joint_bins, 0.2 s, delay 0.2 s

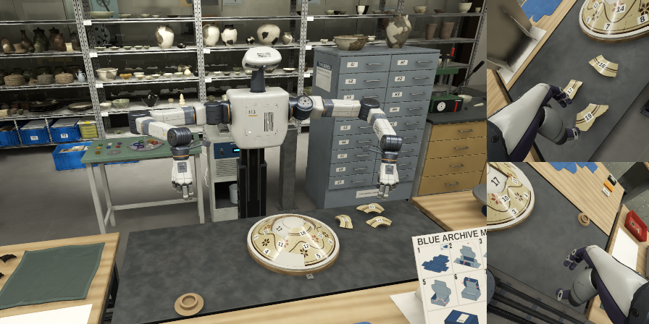R joints 90 80 -88 116 81 -79 37, 451 -369 214, -35 -1 -94, 94 0 -35, 49, tips 15 15 124, 24 79 125, 6 79 125, -10 40 66, -22 39 59. L joints 52 86 -64 100 90 -59 -6, 448 472 118, -30 5 -95, -90 32 30, 51, tips 15 -14 124, 24 -79 125, 6 -80 125, -10 -40 66, -22 -39 60. Torso joints 770. Base. Camera 1648 -348 849, -90 15 -40, 17 98 -2

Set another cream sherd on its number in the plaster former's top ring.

128 127 128 127 128 128 128 129 128 128 128 128 128 128 128 128 128 128 128 128 128 128 128 128 127 128 126 128 127 128 133 128 128 128 128 128 128 128 128 128 128 128 128 128 128 128 128 128 128 128
